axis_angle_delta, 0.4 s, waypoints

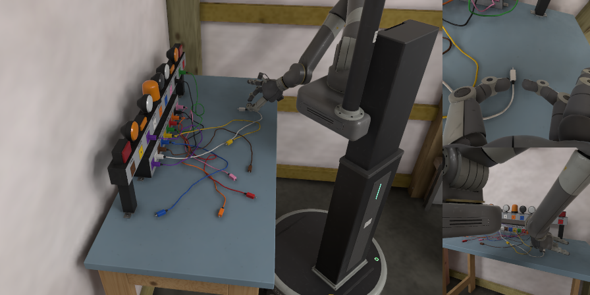R 498 70 892, 64 44 -63, 65 -74 15, 21, tips 0 -23 158, 30 124 157, 0 21 160, -30 124 157. Base. Camera -619 1119 1778, 63 -50 -60, -62 -78 0

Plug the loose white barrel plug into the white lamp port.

position: 1.0 0.9 -3.1; rotation: -0.64 -0.31 0.71 0.7; gripper: 2.1; thumb: 0.0 0.0 0.0; index: 0.0 0.0 0.0; middle: 0.0 0.1 0.1; ring: 0.0 0.0 0.0
base: 0.0 0.0 0.0
